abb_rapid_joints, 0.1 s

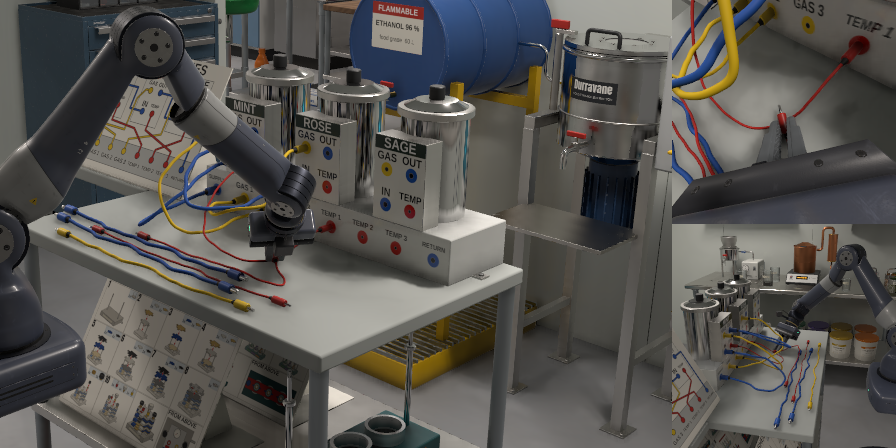R joints 26 47 85 55 55 -118, 575 -81 20, 39 56 -73, 82 -57 0, 11. Torso joints 489. Base. Camera -716 -1407 703, 70 64 -32, 68 -73 2
MoveAbsJ [25.7,47.2,85.4,55.3,54.8,-117.6], vmax, fine, tool0;
g_MoveTo 11.1;
Set_torso [489.2];
Set_base [0.0,0.0,0.0];

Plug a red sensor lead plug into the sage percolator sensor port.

MoveAbsJ [25.2,46.3,85.0,52.7,54.6,-114.7], vmax, fine, tool0;
g_MoveTo 0.0;
Set_base [0.2,0.0,0.0];
